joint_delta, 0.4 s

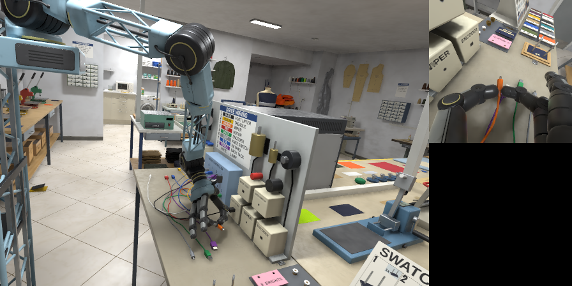R joints 39 95 30 96 47 -79 62, 619 -299 73, 16 -76 -63, -93 -33 15, 4, tips 0 -16 159, 30 99 175, 0 11 162, -30 98 175. Torso joints 947. Base. Camera 230 -982 565, 43 87 -24, 90 -41 11

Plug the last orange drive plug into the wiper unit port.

R501469434568345552501496t500518487i500499500m500473480r500497501 B500500500
